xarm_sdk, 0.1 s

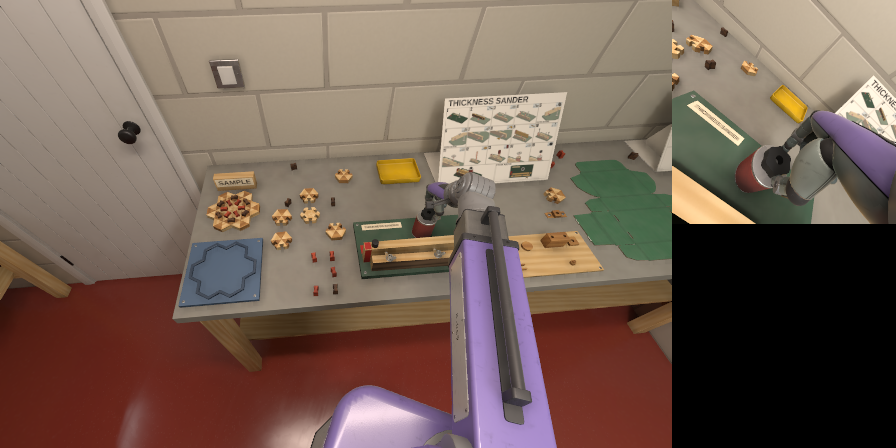R 666 128 124, -1 0 -100, 89 46 -1, 11, tips 9 23 122, 16 66 122, 7 32 76, -8 28 69, -17 30 59. Base. Camera 27 194 828, 57 20 -80, 33 -94 0
arm.set_servo_cartesian([665.9, 127.7, 123.7, -179.3, -0.3, 117.5])
arm.set_gripper_position(103)
arm.move_thumb(9.0, 23.1, 121.6)
arm.move_index(15.5, 66.3, 122.4)
arm.move_middle(6.8, 32.4, 75.7)
arm.move_ring(-8.2, 28.4, 68.7)
arm.move_little(-16.7, 29.9, 59.1)
base.move(0.0, 0.0, 0.0)

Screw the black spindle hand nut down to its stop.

arm.set_servo_cartesian([665.0, 130.9, 123.9, -179.7, 0.2, 88.9])
arm.set_gripper_position(0)
arm.move_thumb(19.9, 51.4, 111.5)
arm.move_index(19.2, 42.8, 114.8)
arm.move_middle(6.8, 31.9, 71.7)
arm.move_ring(-8.2, 28.4, 64.7)
arm.move_little(-15.7, 30.9, 57.4)
base.move(-0.2, 0.2, 0.0)
